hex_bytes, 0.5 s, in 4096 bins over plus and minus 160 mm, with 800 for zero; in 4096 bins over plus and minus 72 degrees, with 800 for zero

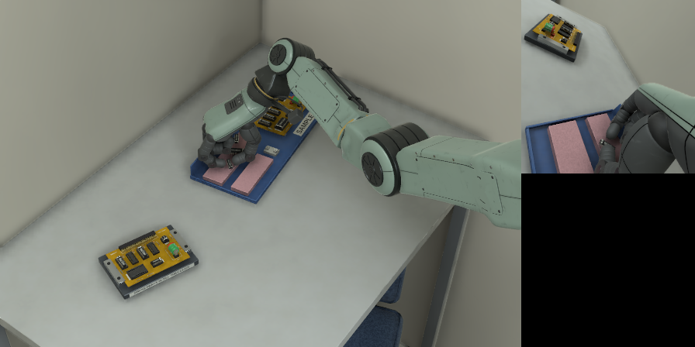R -57 1177 1244, -2 100 -1, -98 -2 -20, 3, tips 22 40 128, 24 72 131, 8 52 88, -13 48 79. Base. Camera 1193, 0 69 72, 100 -1 0

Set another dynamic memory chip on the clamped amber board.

7FF80080D800800800FFF80082B7F480B7CC7F6800800800800800800800800800
